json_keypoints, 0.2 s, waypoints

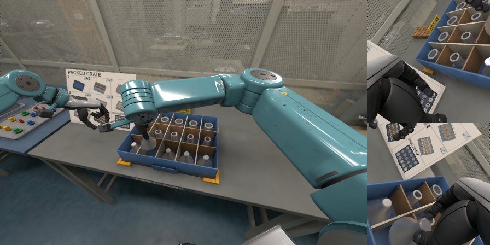R 500 8 1017, -1 0 -100, 100 0 -1, 8, tips 15 31 124, 15 63 125, 7 44 63. L 619 180 1017, 0 0 -100, -54 84 0, 20, tips 15 -22 124, 15 -71 125, 7 -43 74. Base. Head -18 41. Camera 156 -26 1350, 71 -24 -66, -31 -95 0
{"right": {"points": [500.7, 7.5, 1136.7, 485.9, 7.9, 1016.8, 513.9, 8.0, 1016.6], "thumb": [15.4, 30.7, 124.0], "index": [15.4, 63.0, 124.8], "middle": [6.8, 44.5, 62.9]}, "left": {"points": [619.7, 180.2, 1136.7, 608.6, 196.7, 1016.7, 630.2, 163.2, 1016.7], "thumb": [15.3, -22.3, 124.2], "index": [15.3, -71.3, 125.3], "middle": [6.6, -43.0, 73.6]}, "base": [0.0, 0.0, 0.000], "head": [-0.320, 0.722]}

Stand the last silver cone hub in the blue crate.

{"right": {"points": [503.3, 5.6, 1115.7, 493.5, 5.6, 995.7, 513.5, 5.7, 995.7], "thumb": [16.3, 42.8, 120.1], "index": [17.0, 52.1, 121.3], "middle": [6.8, 44.5, 62.8]}, "left": {"points": [619.5, 180.3, 1136.7, 608.5, 196.7, 1016.7, 629.9, 163.3, 1016.7], "thumb": [15.2, -22.4, 124.2], "index": [15.2, -70.6, 125.3], "middle": [6.6, -43.1, 73.8]}, "base": [0.2, 0.1, 0.000], "head": [-0.319, 0.722]}
